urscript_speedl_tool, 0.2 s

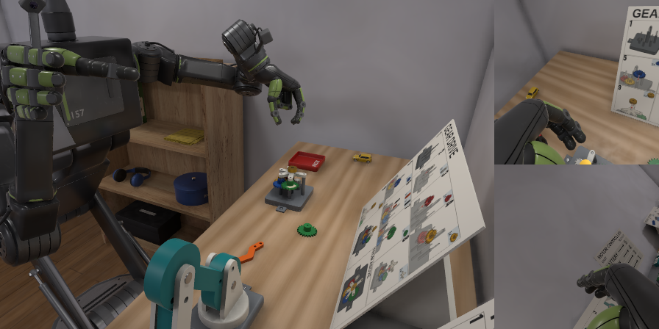R -160 63 367, 96 2 -28, -27 -23 -94, 96, tips 15 -12 123, 21 106 124, 4 106 125, -13 107 122, -28 104 102. L 95 258 803, 7 92 -38, -91 -9 -39, 32, tips 15 -23 124, 23 -71 125, 6 -71 125, -10 -40 66, -21 -39 59. Base. Camera 491, 0 43 90, 100 1 0

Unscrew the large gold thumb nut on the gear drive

speedl(in_tool([-0.001, 0.002, 0.001, 0.00, 0.00, 0.00]), a=5) # right
rq_move(0) # right
set_thumb([0.000, 0.000, 0.000]) # right
set_index([0.000, 0.000, 0.000]) # right
set_middle([0.000, 0.000, 0.000]) # right
set_ring([0.000, 0.000, 0.000]) # right
set_little([0.000, 0.000, 0.000]) # right
speedl(in_tool([-0.018, -0.034, 0.026, 0.18, -0.90, 0.48]), a=5) # left
rq_move(158) # left
set_thumb([0.000, 0.019, 0.003]) # left
set_index([0.003, -0.005, 0.002]) # left
set_middle([0.000, -0.008, 0.002]) # left
set_ring([0.000, -0.005, -0.001]) # left
set_little([0.000, 0.000, 0.000]) # left
set_base([0.000, 0.000, 0.00])
